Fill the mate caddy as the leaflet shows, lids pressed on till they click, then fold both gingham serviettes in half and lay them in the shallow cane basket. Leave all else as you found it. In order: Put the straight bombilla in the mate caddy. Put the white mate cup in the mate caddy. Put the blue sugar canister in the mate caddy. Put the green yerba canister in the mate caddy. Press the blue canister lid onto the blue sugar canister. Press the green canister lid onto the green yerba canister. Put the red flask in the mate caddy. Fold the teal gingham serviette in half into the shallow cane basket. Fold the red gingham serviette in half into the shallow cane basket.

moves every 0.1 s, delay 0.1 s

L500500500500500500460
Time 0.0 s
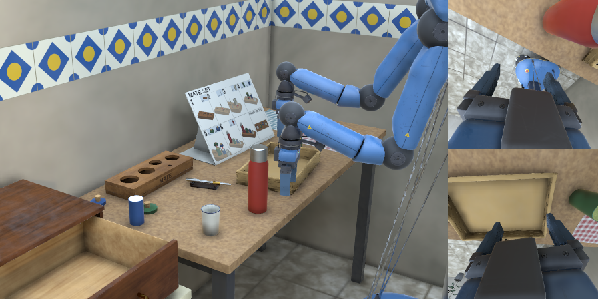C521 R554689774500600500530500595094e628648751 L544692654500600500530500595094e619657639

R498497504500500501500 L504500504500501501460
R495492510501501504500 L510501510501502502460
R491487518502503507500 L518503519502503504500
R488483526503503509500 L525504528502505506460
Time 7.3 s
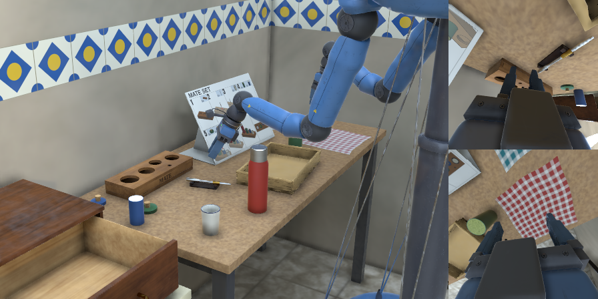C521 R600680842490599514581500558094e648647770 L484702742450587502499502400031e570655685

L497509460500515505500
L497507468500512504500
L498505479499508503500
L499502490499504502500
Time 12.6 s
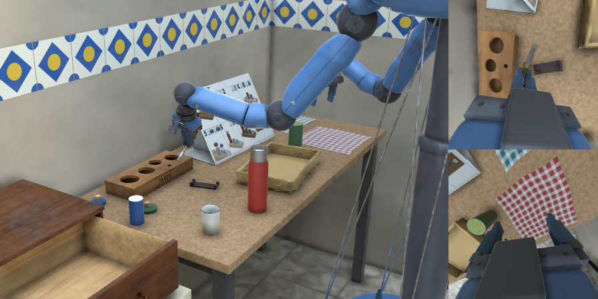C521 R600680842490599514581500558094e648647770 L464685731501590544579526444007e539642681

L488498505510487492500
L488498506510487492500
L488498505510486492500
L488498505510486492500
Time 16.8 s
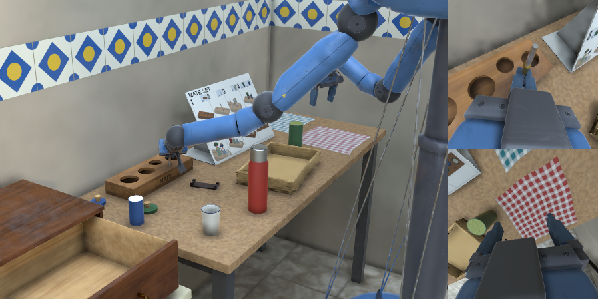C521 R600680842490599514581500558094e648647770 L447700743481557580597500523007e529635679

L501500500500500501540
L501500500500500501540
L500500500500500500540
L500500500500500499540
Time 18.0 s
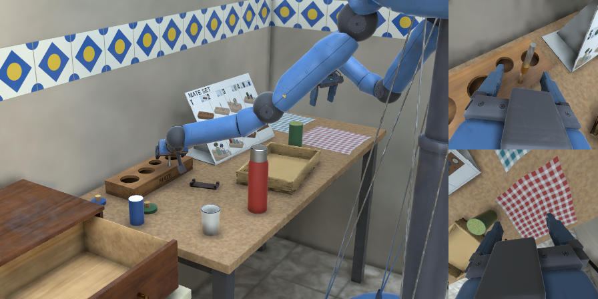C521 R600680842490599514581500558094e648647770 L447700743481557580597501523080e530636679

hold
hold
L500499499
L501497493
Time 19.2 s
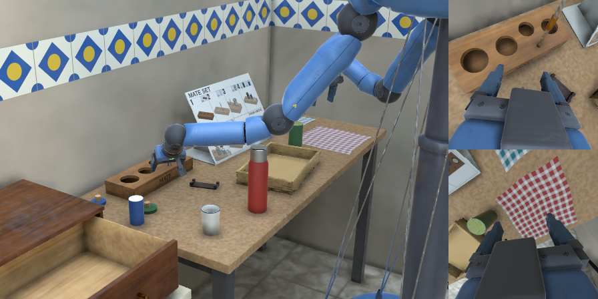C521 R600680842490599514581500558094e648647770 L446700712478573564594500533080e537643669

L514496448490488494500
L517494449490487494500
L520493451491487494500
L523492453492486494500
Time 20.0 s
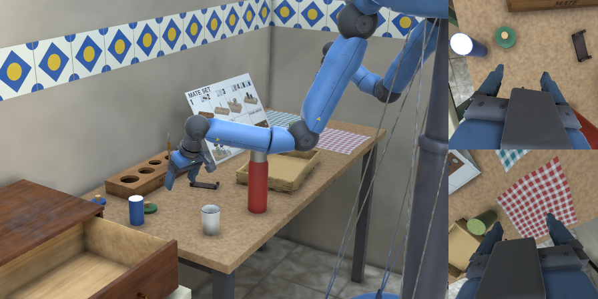C521 R600680842490599514581500558094e648647770 L462695667473591530574499568080e556653661

L534499459495485495500
L535502461496486495500
L535504464497486495500
L529504473498489497500
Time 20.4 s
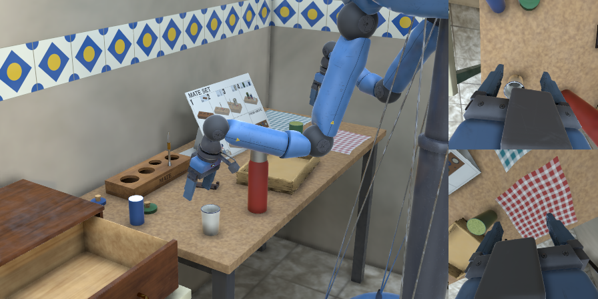C521 R600680842490599514581500558094e648647770 L477695649475595518556499583080e566656659

L521503482498493498500
L511502490499496499500
hold
hold
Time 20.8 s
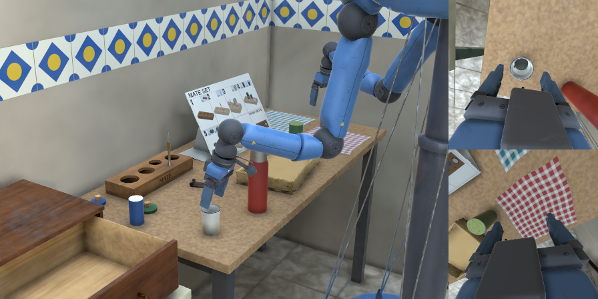C521 R600680842490599514581500558094e648647770 L486696640477596512545500589080e573657659

hold
hold
L499506500
L498514500
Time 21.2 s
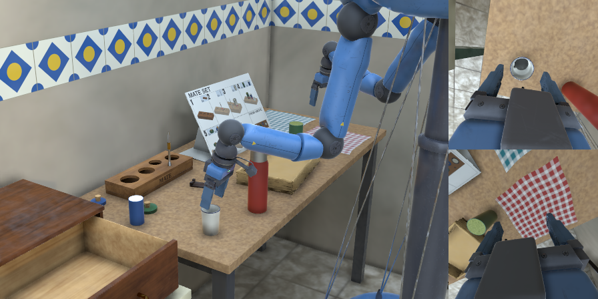C521 R600680842490599514581500558094e648647770 L486696640477596512545500589080e573657659

L497522501
L496526502
L497523502
L498516501
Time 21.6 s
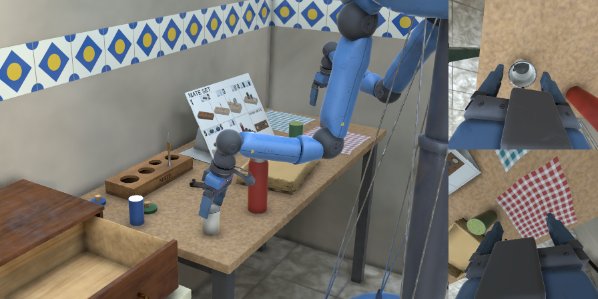C521 R600680842490599514581500558094e648647770 L485705640477596512546500589080e573657660

L499508500
hold
hold
hold
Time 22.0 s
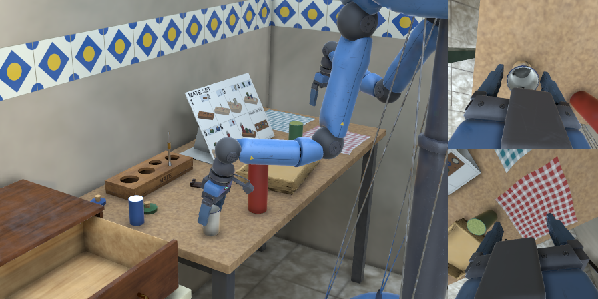C521 R600680842490599514581500558094e648647770 L484710640477596512545500589080e573657660

hold
L500500500500500499460
L500500500500500499460
L500499500500500500460
hold
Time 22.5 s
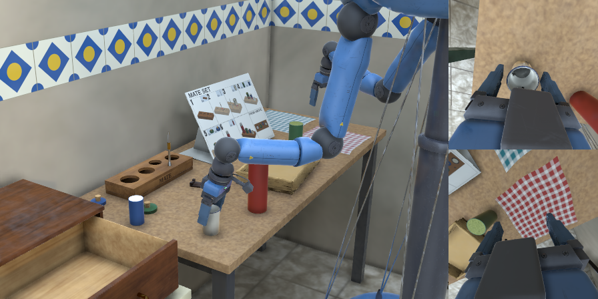C521 R600680842490599514581500558094e648647770 L484710640477597512545499589070e573657660

L500500500500500500460
L500500500500500500460
L500500500500500500490
L500500500500500500490
L500500500500500500490
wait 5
L500492500
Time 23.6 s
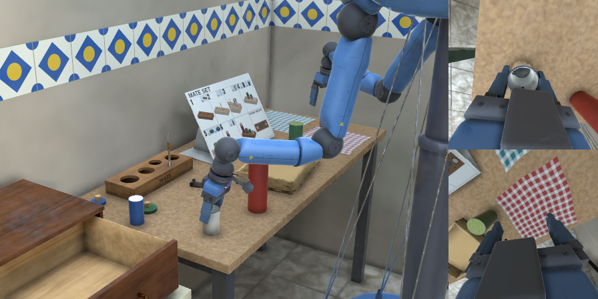C521 R600680842490599514581500558094e648647770 L484710640477597512545499589057e573657660

L498482501500501500500
L488475504500506500500
L477471508500511500500
L469473510500514500500
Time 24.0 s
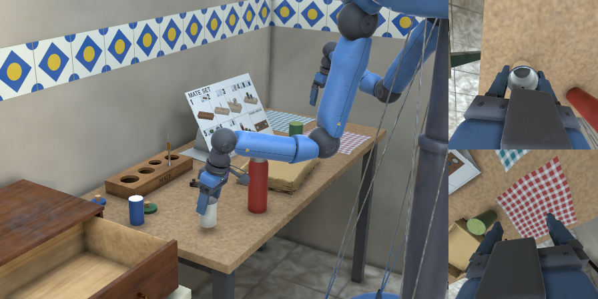C521 R600680842490599514581500558094e648647770 L480701642478597513551500586057e570657659

L466477511500515500500
L465478512500516500500
L466478512500517500500
L467479511500516501500
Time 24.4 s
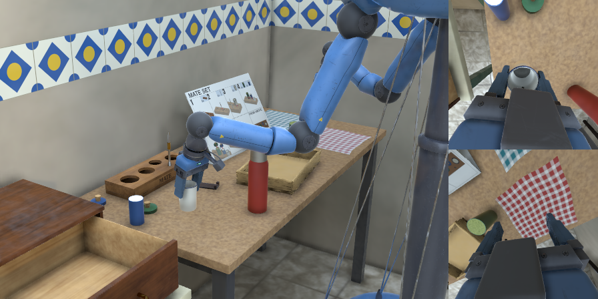C521 R600680842490599514581500558094e648647770 L465691647482597518570499571057e554651656

L469480510500515501500
L476484508500511500500
L484489506500507500500
L493495503500504500500
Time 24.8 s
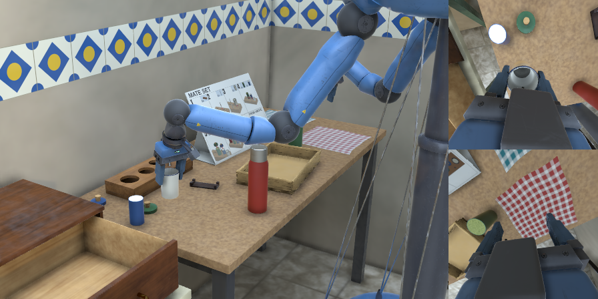C521 R600680842490599514581500558094e648647770 L453684651486597521583499556057e539643655

hold
L500499499
hold
B500501499
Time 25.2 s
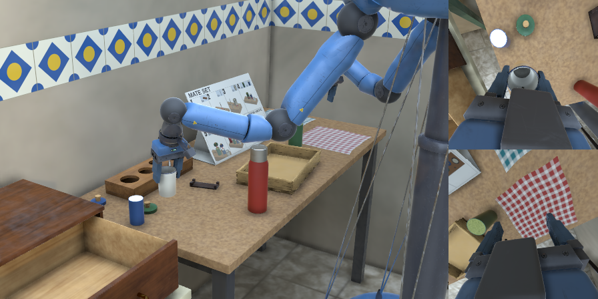C521 R600680842490599514581500558094e648647770 L452683652487597522584500554057e537642655

B502506491
B506516475
B511527458
B515535446
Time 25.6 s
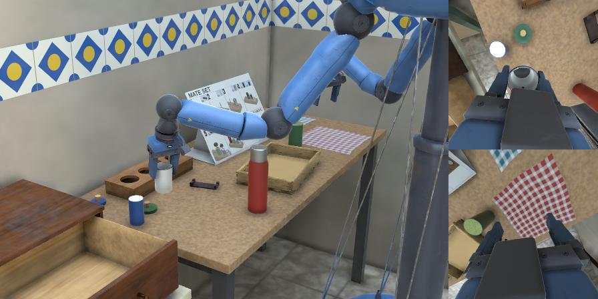C521 R607680843491598515585500552094e648647768 L445682664488597523588500548057e528642660

B518540439
B518541436
B517538440
B514532449
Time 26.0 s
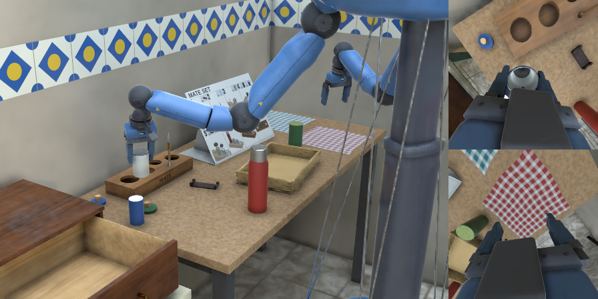C521 R615680843494599516593500537094e646647763 L425684694493597524595499532057e512642674

B510523462
B505512478
hold
hold
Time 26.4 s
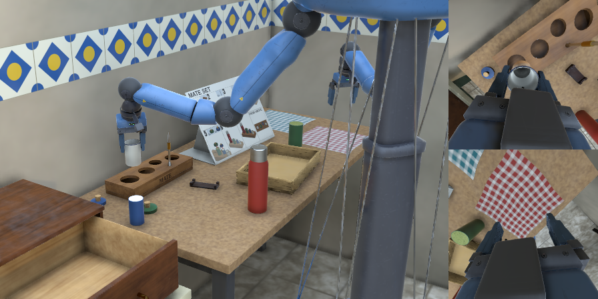C521 R622681843496599516596500527094e644647759 L419683713495597525597499522057e500642687

hold
hold
hold
L499501501500500500500
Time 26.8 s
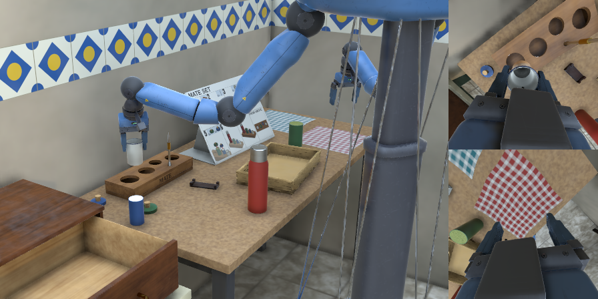C521 R623680843495599517596500528094e644647759 L420683712495597525597500523057e500642687

hold
hold
hold
hold
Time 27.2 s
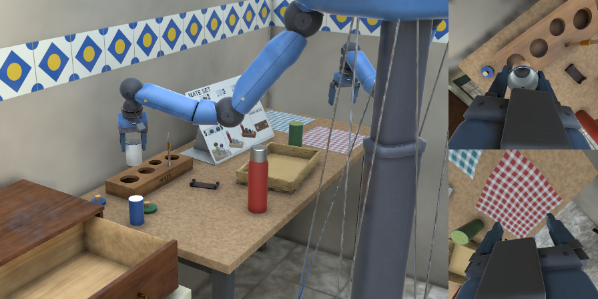C521 R623680843495599516596500528094e644647759 L419683713495597525597500523057e500642687

L501497510
L501494522
L503492535
L506491545
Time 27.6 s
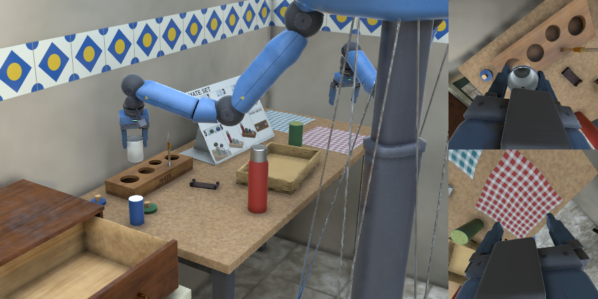C521 R623680843495599517596500528094e644647759 L420681719494597525597500523057e500641689

L511492550
L515495550
L519499549
L523503547
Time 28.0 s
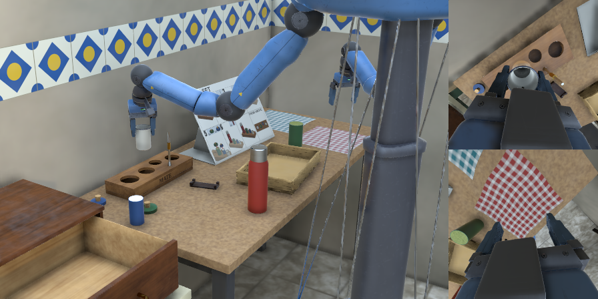C521 R623680843495599517596500527094e644647759 L427679744494597525597500523057e502640700

L528509543
L533514537
L537520526
L536525515
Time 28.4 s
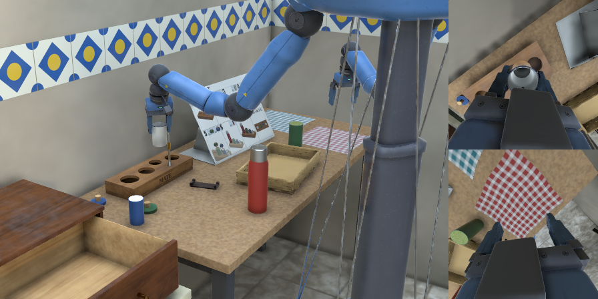C521 R623680843495599516596500528094e644647759 L441685760494597525597500523057e511645705

L524525506
L511521502
L503512500
L500504499500499500500
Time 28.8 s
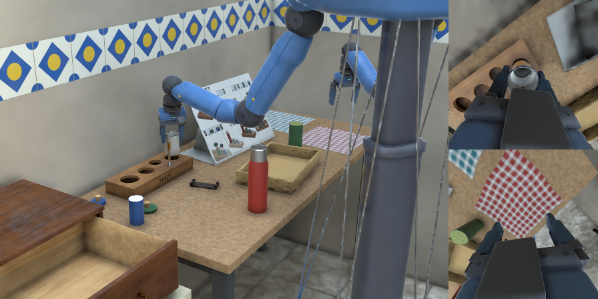C521 R623680843495599517596500528094e644647759 L448694762495597525597500523057e517648704

hold
L500499500
hold
L499499500
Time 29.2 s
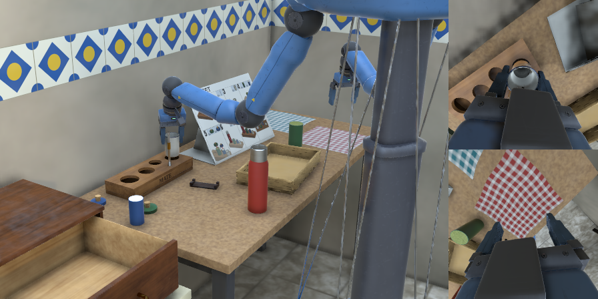C521 R623680843495599516596500528094e644647759 L448695762494597525597500524057e517648704

L498500501501500500500
L499503501
L500505500
L500505499
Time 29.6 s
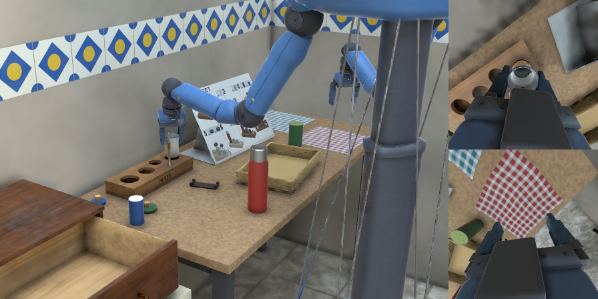C521 R623680843495599517596500528094e644647759 L447696763494596526597500524057e517648704

L500504499
L501504500
L501505500
L500505500
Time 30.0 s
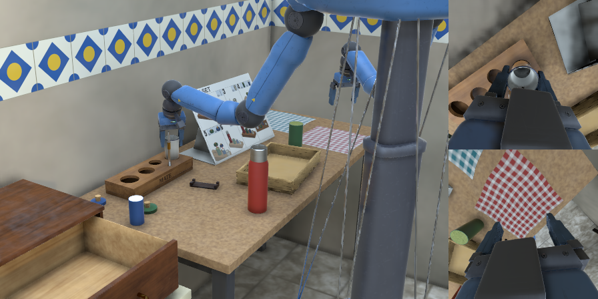C521 R623680843495599517596500528094e644647759 L447698762494596526597500524057e517648703

L500505500
L500505500
L500505499
L500505499
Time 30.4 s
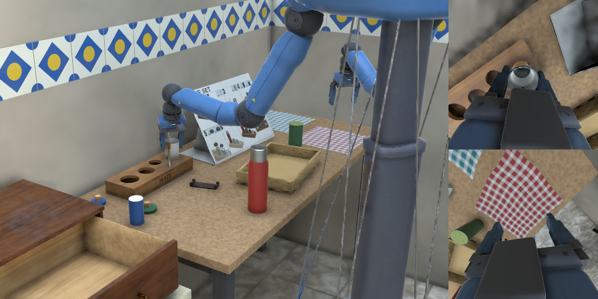C521 R623680843495599517596500528094e644647759 L447701763494596526597500524057e517648703

L500505500
L500505500
L500504500
L501504500
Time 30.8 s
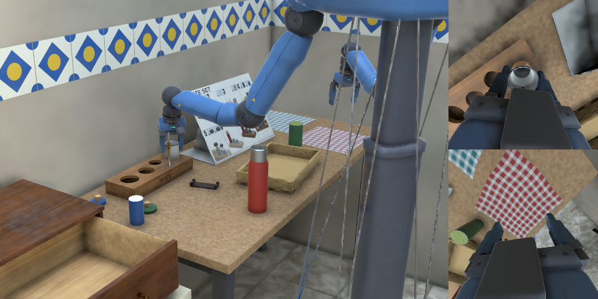C521 R623680843495599517596500528094e644647759 L447703762494596526597500524057e517648703

L501505500
L500505499
L500505499
L500505500
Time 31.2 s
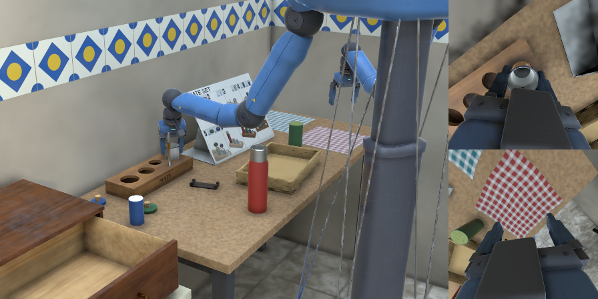C521 R623680843495599517596500528094e644647759 L447705762494596526597500524057e517648703

L500505500
L500505500
hold
L499500500
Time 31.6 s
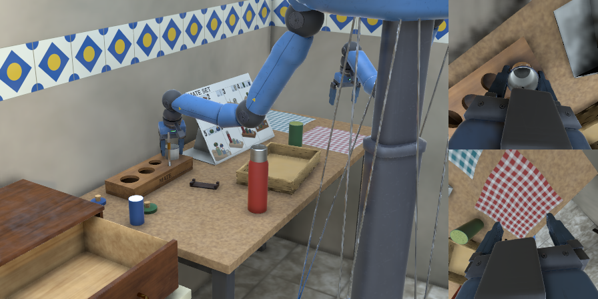C521 R623680842495598517596500528094e644647759 L447706762494596526597500524057e517648703

L500500500
hold
hold
hold
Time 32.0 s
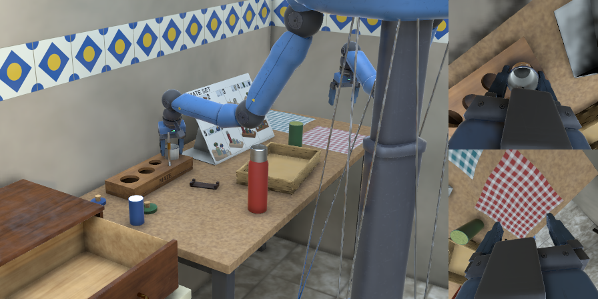C521 R623680843495599516596500528094e644647759 L447706762494596526597500524057e517648703

hold
L500501500500500500513
hold
hold
hold
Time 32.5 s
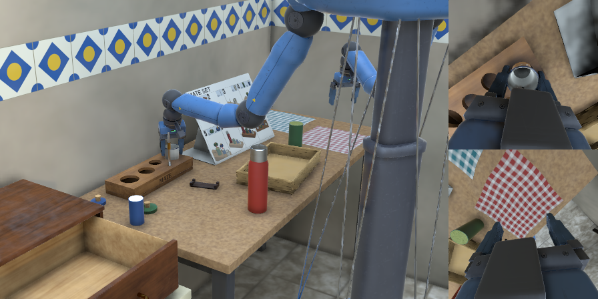C521 R623680843495599517596500528094e644647759 L447706762494596526597500524058e517648703

L500500500
hold
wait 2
L500498499
L500489498
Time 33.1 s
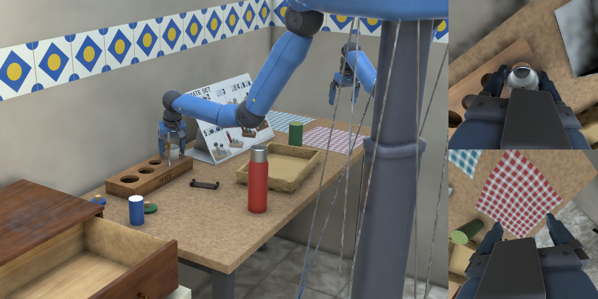C521 R623680843495599517596500528094e644647759 L447706762494596526597500524070e518648703

L499479496
L491470491499496500500
L481466485498492499500
L468471479498487498500
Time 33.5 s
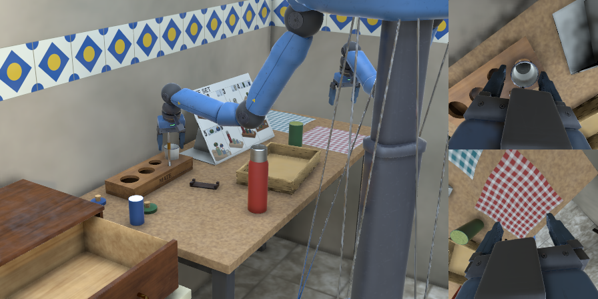C521 R623680843495599516596500528094e644647759 L446698760493597525597500526070e517648703

L460478473497483498500
L461482466497482499500
L467485459499482500500
L476487453500482501500
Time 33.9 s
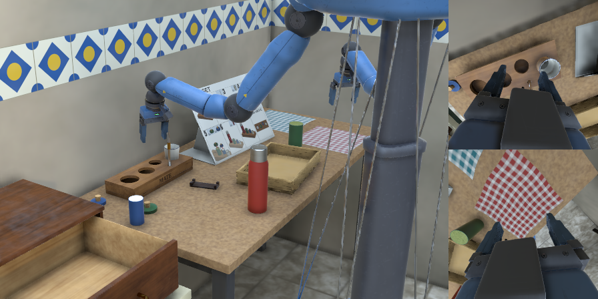C521 R623680843495599516596500528094e644647759 L430687749490598519588499548070e507643702

L483488449500483502500
L488491447501484502500
L491493446501484502500
L494495445501485501500
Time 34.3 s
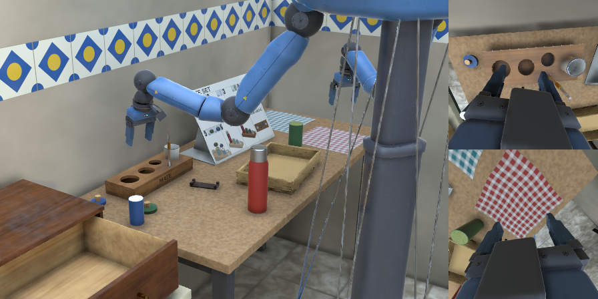C521 R623680843495599517596500528094e644647759 L420682723482597517570500572070e506645692

L496497445501485501500
L498500445500485500500
L502503445499485498500
L504507446499485497500
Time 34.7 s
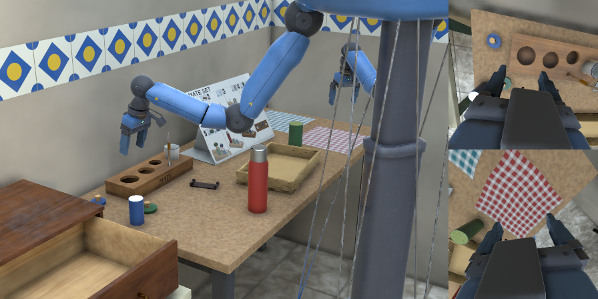C521 R623680843495599516596500528094e644647759 L419681698479597513551500586070e508647683

L506511446499486495500
L509515447498486493500
L511518449497486491500
L514521451496486490500
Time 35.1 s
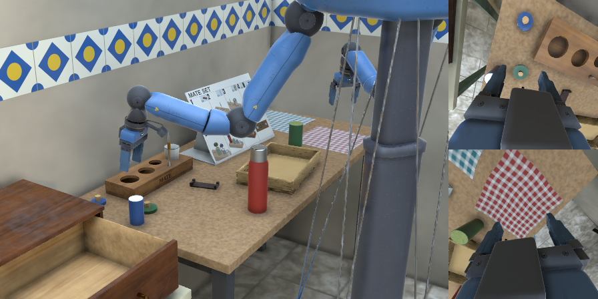C521 R623680843495599517596500528094e644647759 L421686677483598508533498594070e508647677

L515522454496487490500
L512518465497491491500
L508512477498494494500
L505506488499496497500
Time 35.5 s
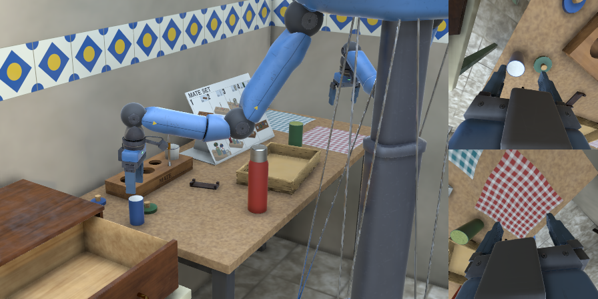C521 R623680843495599517596500528094e644647759 L427695658498600501515499599070e507646671

hold
L500499500
hold
hold
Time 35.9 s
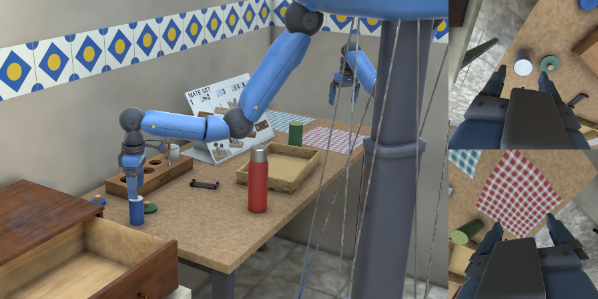C521 R623680843495599517596500528094e644647759 L428696655500600501511499599070e506645670

hold
L499506500500500500497
L499514500
L500521500
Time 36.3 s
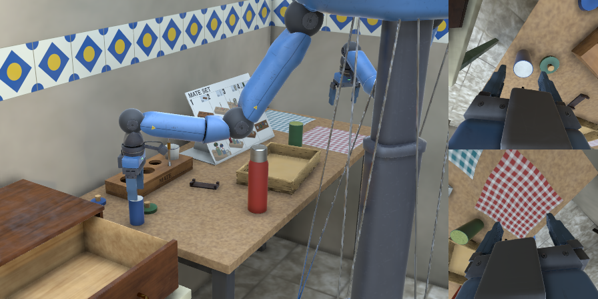C521 R623680843495599517596500528094e644647759 L428699655500600500511500599070e506645670

L500524500
L500522500
L499516500
L499508500
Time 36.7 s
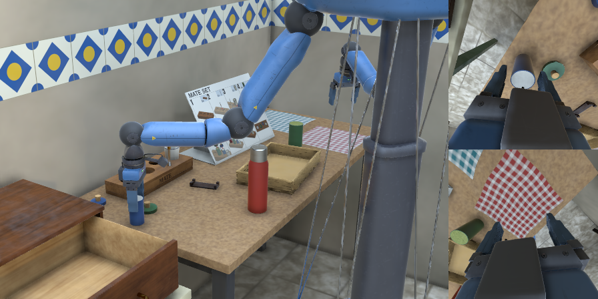C521 R623680843495599517596500528094e644647759 L428708655501600500511500599067e506645670

hold
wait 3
L501500500500500500460
L501500500500500500460
L500499499500500500460
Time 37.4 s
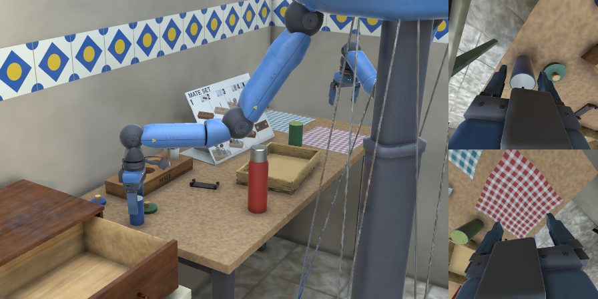C521 R623680843495599517596500528094e644647759 L428710655500600500511500599067e506645670

L500499499500500500460
L500500500500500500460
L500500500500500500490
L500500500500500500490
L500500500500500500490
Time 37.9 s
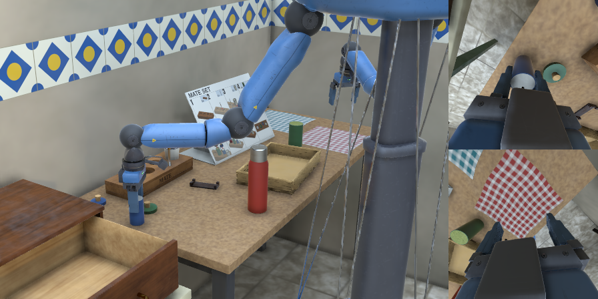C521 R623680843495599517596500528094e644647759 L428709655500600500511500599045e506645670

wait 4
L500491501
L499481503
L497471511500497500500
L495465522500493500500
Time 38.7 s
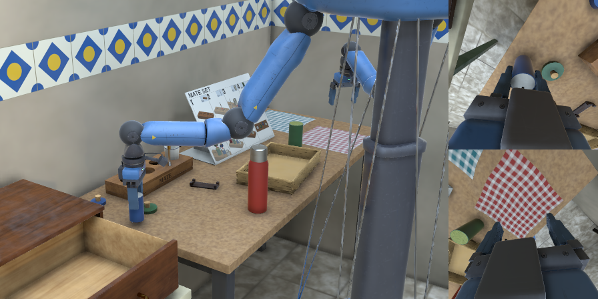C521 R623680843495599517596500528094e644647759 L428705655500600500511500599045e506645670

L495467533500491500500
L496474540500492500500
L498482546500494500500
L500489548
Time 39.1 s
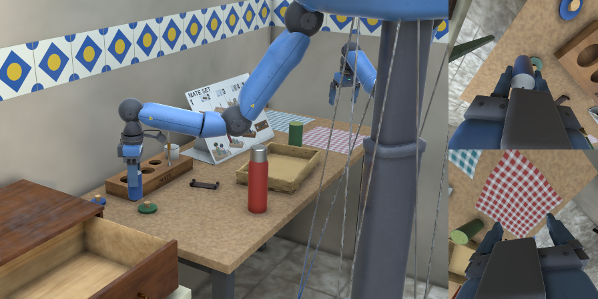C521 R623680843495599517596500527094e644647759 L426692669500600500500500600045e505645676

L501495549501498500500
L503498550
L504499550
L504500549500501500500
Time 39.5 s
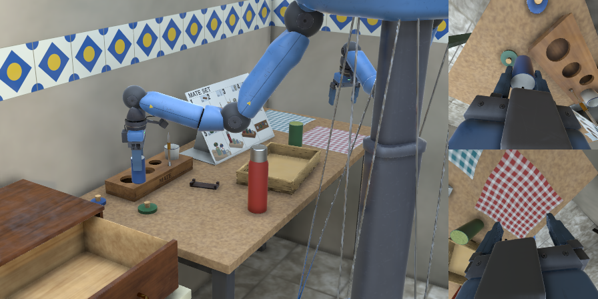C521 R623680843495599517596500528094e644647759 L426689691500600500496500600045e505645684

L504501549
L504501550
L504501550
L504500549
